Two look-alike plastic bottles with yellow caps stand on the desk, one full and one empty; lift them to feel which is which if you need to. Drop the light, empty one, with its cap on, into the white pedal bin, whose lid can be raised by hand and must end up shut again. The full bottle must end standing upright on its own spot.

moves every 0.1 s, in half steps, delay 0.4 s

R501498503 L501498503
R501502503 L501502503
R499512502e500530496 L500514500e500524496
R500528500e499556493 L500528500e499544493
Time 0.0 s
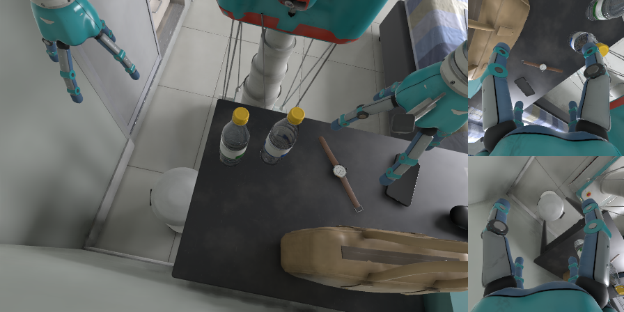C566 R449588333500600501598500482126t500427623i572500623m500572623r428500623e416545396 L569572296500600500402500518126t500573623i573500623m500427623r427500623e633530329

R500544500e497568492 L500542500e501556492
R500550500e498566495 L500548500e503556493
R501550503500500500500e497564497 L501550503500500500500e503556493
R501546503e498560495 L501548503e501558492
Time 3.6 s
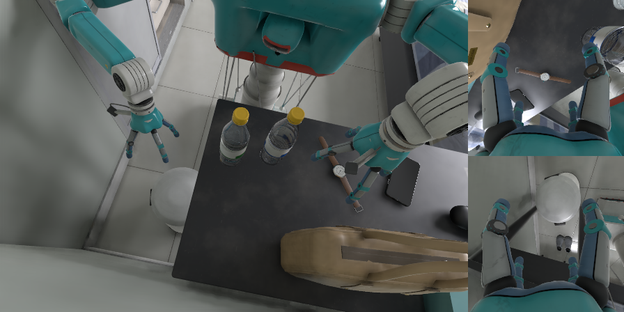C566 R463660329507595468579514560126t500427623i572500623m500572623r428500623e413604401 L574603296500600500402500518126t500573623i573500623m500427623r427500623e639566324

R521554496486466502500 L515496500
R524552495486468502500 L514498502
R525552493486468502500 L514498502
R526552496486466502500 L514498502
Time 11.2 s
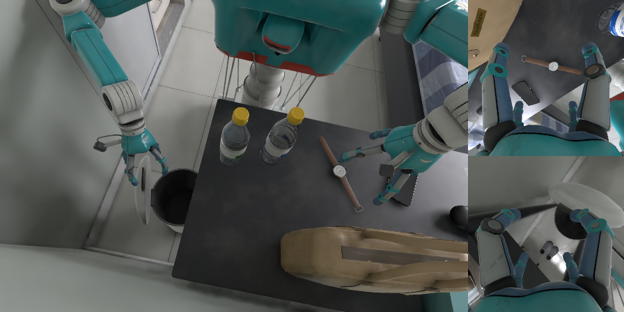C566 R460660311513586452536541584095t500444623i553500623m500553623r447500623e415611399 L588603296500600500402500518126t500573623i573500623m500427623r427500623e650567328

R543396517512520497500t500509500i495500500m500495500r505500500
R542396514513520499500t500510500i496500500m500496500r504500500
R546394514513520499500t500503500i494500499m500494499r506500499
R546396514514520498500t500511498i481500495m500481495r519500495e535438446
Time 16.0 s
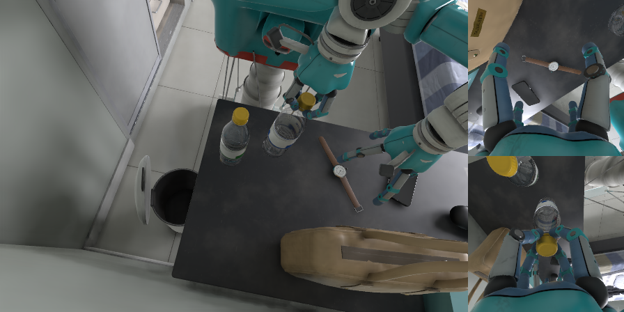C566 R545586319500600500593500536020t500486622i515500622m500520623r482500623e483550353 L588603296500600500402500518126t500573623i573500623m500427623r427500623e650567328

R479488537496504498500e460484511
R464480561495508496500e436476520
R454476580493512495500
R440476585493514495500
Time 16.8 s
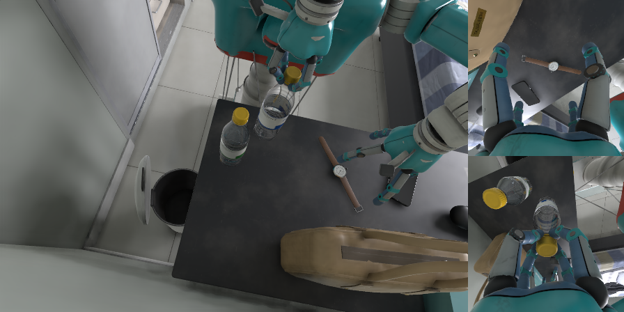C566 R536583333503600495596499529020t500486622i515500621m500520623r482500623e470546357 L588603296500600500402500518126t500573623i573500623m500427623r427500623e651566328

R397504520495514498500e406518563
R398516498495514496500e414532560
R401526482493514495500i480501488m499473484r525501485e423538560
R408536470493514497500i480501489m499473484r525501485e436538555
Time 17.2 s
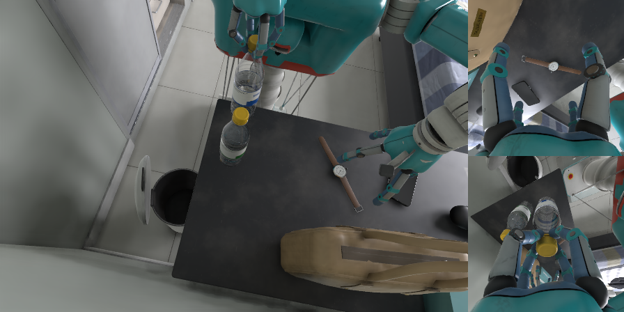C566 R518580346505599489598497518020t500486622i515500621m500520623r482500623e450544368 L587603296500600500402500518126t500573623i573500623m500427623r427500623e651567328

R415542460493514497500i480501489m499473484r525501485
R422552454493514497500i480501489m499473484r525501485
R430560451493514497500i480501489m499473484r525501485
R440568454493514497500i480501488m499473484r525501485
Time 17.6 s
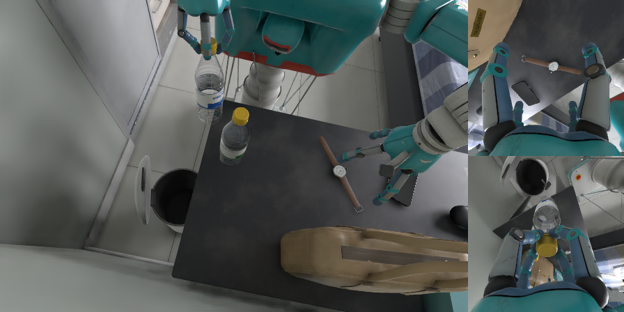C566 R496585345507598484599494508020t500486622i515500621m500520623r482500623e431550382 L588603296500600500402500518126t500573623i573500623m500427623r427500623e651567328

R448576455493514497500i480502488m499473484r525502485
R457584459491514496500i480502489m499473484r525502485
R466588463491514496500i480502489m499473484r525502485
R475594472493514497500i480502489m499473484r525502485e490532502
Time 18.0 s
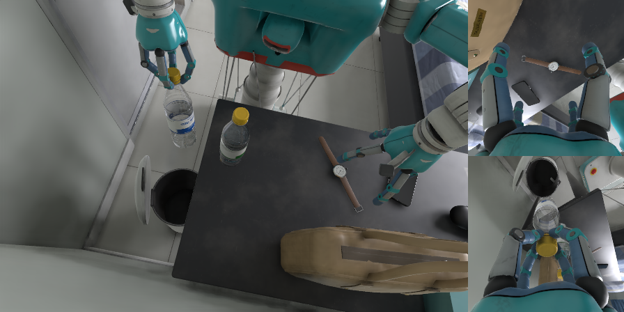C566 R480598334508597478600491498020t500486622i515500622m500520623r482500623e421558390 L588603296500600500402500518126t500573623i573500623m500427623r427500623e651567328

R484598477493514497500i480502489m499473484r525502485
R489602484491514496500i480502488m499473483r525502485
R495602491491514496500i480502488m499473483r525502485
R502604496493514497500i480502488m499473483r525502485
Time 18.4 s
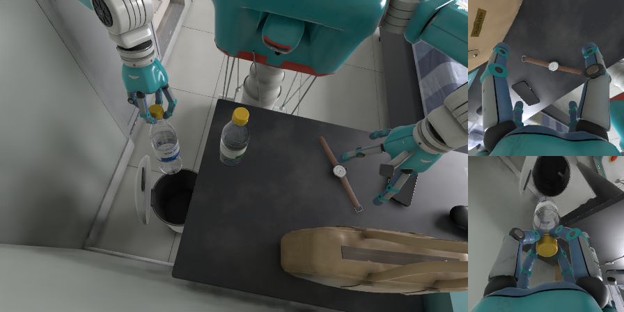C566 R471617325508596472599488488020t500486622i515500622m500520623r482500623e417567393 L588603296500600500402500518126t500573623i573500623m500427623r427500623e651566328

R504602500493514495500i480502489m499473484r525502485
R507604503492514494500i481502489m498473484r525502485
R508604508491514496500i481502489m498473484r525502485e502554490
R511602509493514497500i481502489m498473484r525502485e508562486
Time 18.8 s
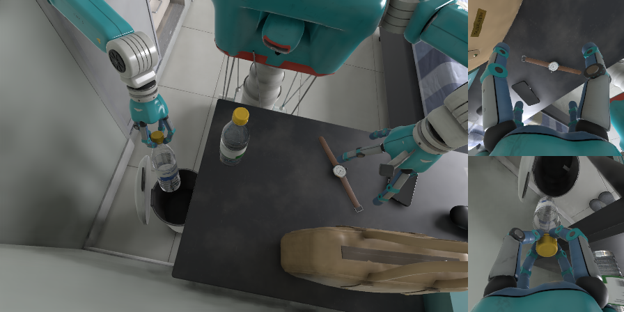C566 R469640322508594466596484479020t500486622i515500622m500520622r482500623e416576392 L588603296500600500402500518126t500573623i573500623m500427623r427500623e651566328

R511600509493514497500i481502489m498473484r525502485e508570492
R512602512491514496500i481502489m498473484r525502485
R512602512491514496500i481503489m498473484r525502485
R513602510493514495500i481503489m498473484r525502485
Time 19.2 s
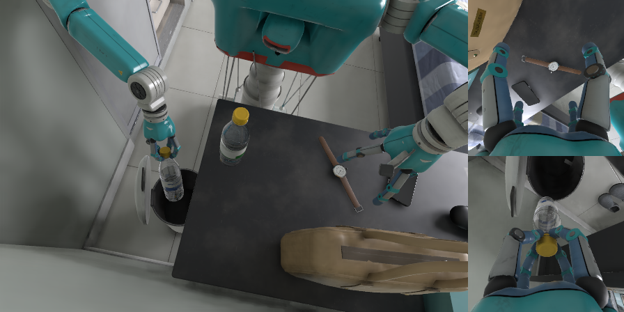C566 R471663323507591460593480470020t500486622i515500622m500520622r482500623e416588390 L588603296500600500402500518126t500573623i573500623m500427623r427500623e650567328

R511604509493514495500i481503489m498473484r525503485
R510604511493514497500i481503489m498473484r525503485
R510602511491514496500i481503489m498473484r525503485
R509602509491514496500i481503489m498473484r525503485e537582516
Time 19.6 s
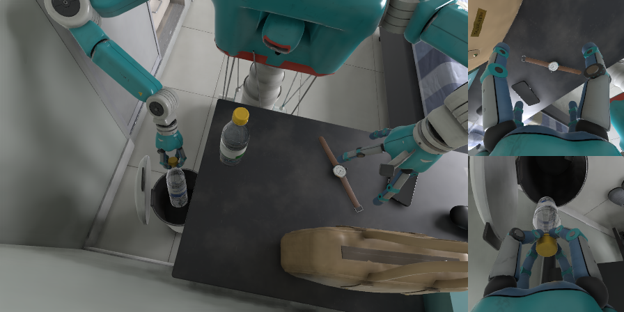C566 R473686325505589455589475461020t500486622i515500622m500520622r482500623e418605389 L588603296500600500402500518126t500573623i573500623m500427623r427500623e651566328

R508604506493514497500i481503489m498473483r525503485
R507602503493514497500i481503489m498473483r525503485
R507602503493514497500i481503489m498473483r525503485
R505586504493512497500i481503489m498473483r525503485
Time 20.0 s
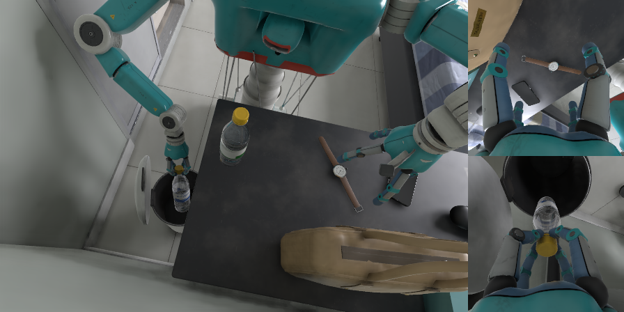C566 R475710327503586449583469454020t500486622i515500622m500520622r482500623e424624392 L588603296500600500402500518126t500573623i573500623m500427623r427500623e651566328

R504566502495510498500t500513493i483502491m498475486r523502487
R502538501496506498500t500506497i492501496m499488495r511501495
R501512503t500499500i501500500m500501500r499500500
Rt500498500i502500500m500502500r498500500
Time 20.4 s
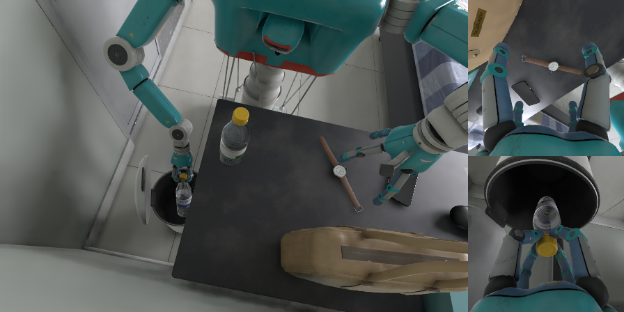C566 R477733327500583445577465447020t500486622i515500622m500520622r482500623e435641395 L588603296500600500402500518126t500573623i573500623m500427623r427500623e651567328

R500496500t500497500i502500500m500503500r497500500
Rt500497500i503500500m500503500r497500500
Rt500490501i510500501m500508500r492500500
hold
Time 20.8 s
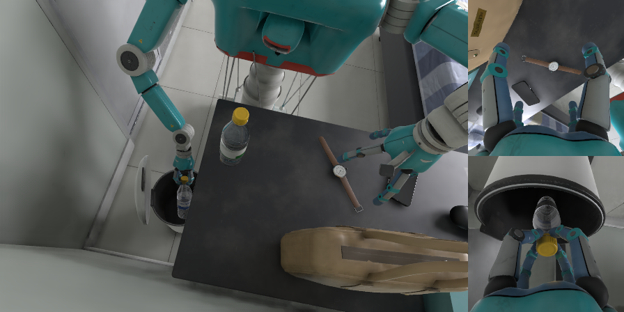C566 R477740327499582443575463445023t500485622i516500622m500521623r481500623e441648398 L588603296500600500402500518126t500573623i573500623m500427623r427500623e650567328

Rt500492501
Rm500501500r498500500
Rt500498500m500498500
Rm500498500
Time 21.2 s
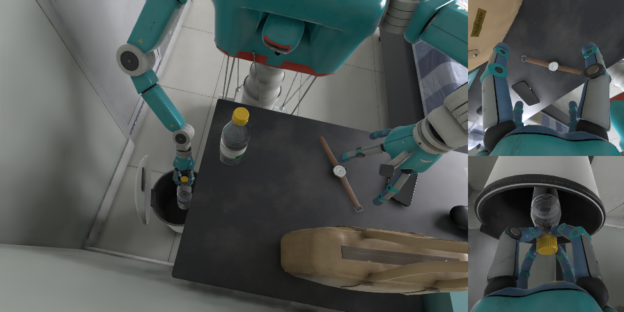C566 R477740327499582443575463445034t500478623i522500623m500526623r476500623e441648398 L588603296500600500402500518126t500573623i573500623m500427623r427500623e650567328

hold
hold
hold
hold
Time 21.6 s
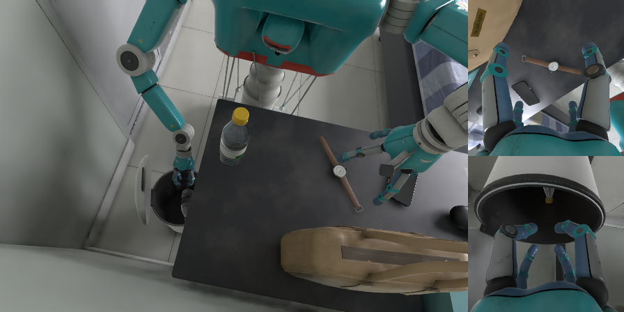C566 R477740327499582443575463445042t500473623i527500623m500529623r472500623e441648398 L588603296500600500402500518126t500573623i573500623m500427623r427500623e650567328

hold
R492482514489500500500t500497500i503500500m500502500r498500500
R482466527478500501500t500489500i511500500m500511500r489500500e471500555
R475456537470498504500t500481500i519500500m500519500r481500500
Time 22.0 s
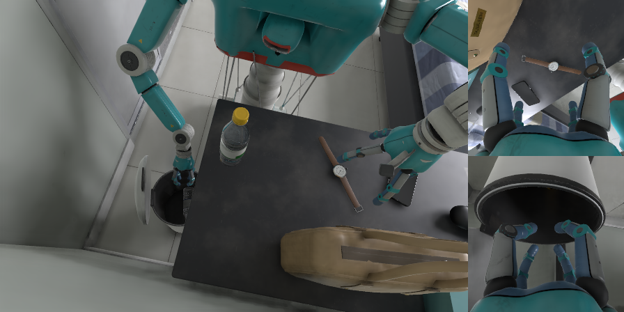C566 R477740327499582443575463445042t500473623i527500623m500528623r472500623e441648398 L588603296500600500402500518126t500573623i573500623m500427623r427500623e650567328

R475450537465498504500t500481500i520500500m500520500r480500500
R473448541463498503500
R473446541463498505500
R475448541463498505500
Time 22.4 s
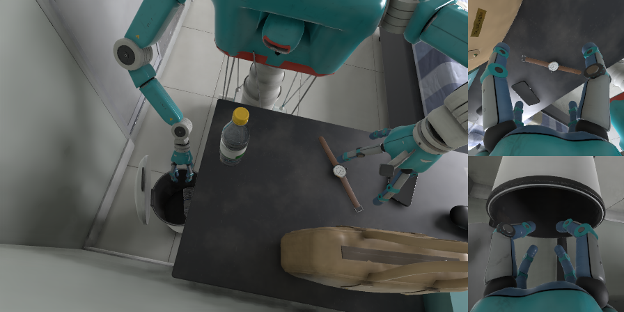C566 R475735330498576435575458449052t500467623i532500623m500532623r468500623e438648404 L588603296500600500402500518126t500573623i573500623m500427623r427500623e650567328

R474450539463498503500e494496574
R473450541462498503500e494490563
R472450538463498503500
R462456531470498504500
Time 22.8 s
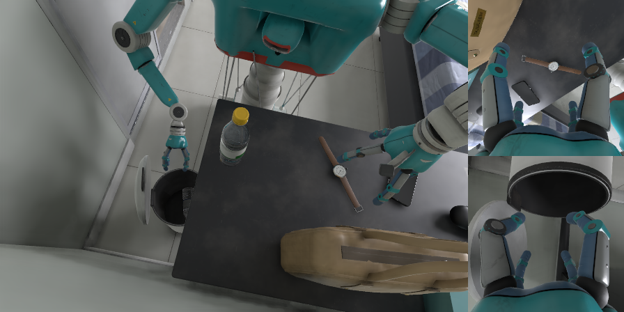C566 R469724339497556417578449463085t500451623i549500623m500549623r451500623e434649423 L588603296500600500402500518126t500573623i573500623m500427623r427500623e650567328

R445462521477498503500
R421472505487498501500
R410482491
R431494469
